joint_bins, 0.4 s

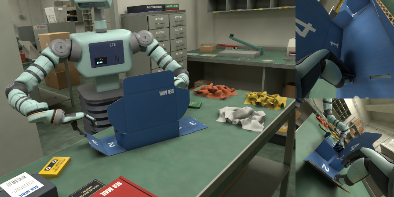R joints 34 55 -31 82 144 -72 -60, 486 -218 87, 12 46 -88, 12 87 48, 31, tips 13 17 104, 17 61 105, 3 61 105. L joints 37 34 -35 92 70 -70 0, 520 122 14, 14 5 -99, -55 83 -3, 0, tips 9 -17 104, 16 -25 98, 4 -33 102. Torso joints 299. Base. Camera 1414 -356 510, -87 37 -32, 42 91 -7

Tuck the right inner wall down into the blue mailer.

115 99 142 99 134 113 107 99 128 128 128 128 128 128 128 128 128 128 128 128 128 128 128 128 0 128 128 128 128 128 128 128 128 128 128 128 128 128
